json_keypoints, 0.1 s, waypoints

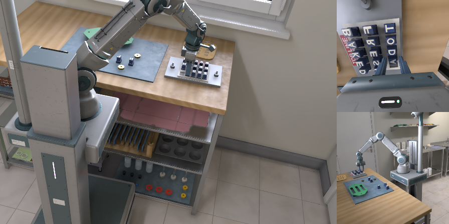R 454 -382 48, 0 0 -100, -100 0 0, 34. Base. Camera -948 -418 971, 76 5 -65, 17 -98 11
{"arm": {"points": [453.2, -382.3, 167.7, 480.4, -382.3, 47.8, 426.7, -382.2, 47.6]}, "base": [0.0, 0.0, 0.000]}

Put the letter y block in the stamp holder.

{"arm": {"points": [449.0, -336.6, 214.1, 475.5, -340.2, 94.1, 422.3, -332.6, 94.1]}}
